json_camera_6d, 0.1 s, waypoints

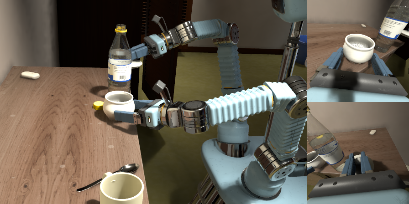R -83 -169 1301, -91 38 -16, -32 -43 84, 20. L -75 23 1084, -84 -7 54, 53 -33 78, 84. Camera 1398, 7 -90 -43
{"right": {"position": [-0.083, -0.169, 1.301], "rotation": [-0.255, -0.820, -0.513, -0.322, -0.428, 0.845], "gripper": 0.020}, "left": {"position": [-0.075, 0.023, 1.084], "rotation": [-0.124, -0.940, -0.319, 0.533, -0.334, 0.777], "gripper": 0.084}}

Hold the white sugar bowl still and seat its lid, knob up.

{"right": {"position": [-0.032, -0.162, 1.266], "rotation": [-0.255, -0.818, -0.517, -0.333, -0.427, 0.840], "gripper": 0.000}, "left": {"position": [-0.075, 0.024, 1.084], "rotation": [-0.113, -0.941, -0.320, 0.532, -0.330, 0.780], "gripper": 0.082}}
